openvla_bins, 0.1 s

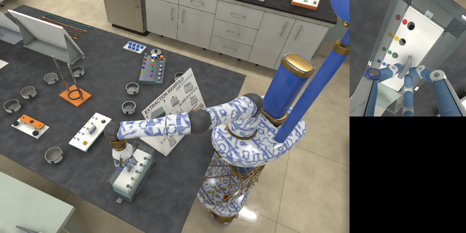R -219 219 1092, 7 65 76, -91 -28 32, 12, tips 0 -21 147, 8 7 143, -8 7 143. Base. Camera 1924, 4 -63 -78

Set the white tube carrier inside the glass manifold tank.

128 123 121 128 127 128 28 128 128 128 128 128 128 128 128 128 128 128 128
